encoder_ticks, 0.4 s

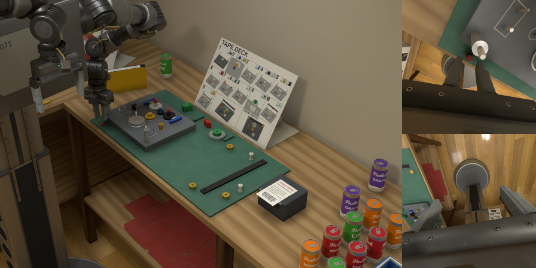R joints 130 7 -86 128 -69 35 -141, 315 -29 534, 0 0 -100, 0 -100 0, 110. L joints -36 62 -101 106 58 -32 -17, -179 406 53, 0 0 -100, 97 26 0, 26. Torso joints 927. Base. Camera 1506 -687 1335, -59 57 -57, 70 72 0
3523,2123,1065,3501,1262,2447,446,110,1639,2749,895,3254,2704,1683,1853,26,927,0,0,2048

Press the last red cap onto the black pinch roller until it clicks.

3522,2122,1065,3500,1262,2447,445,110,1651,2742,901,3233,2675,1682,1878,26,927,0,0,2048
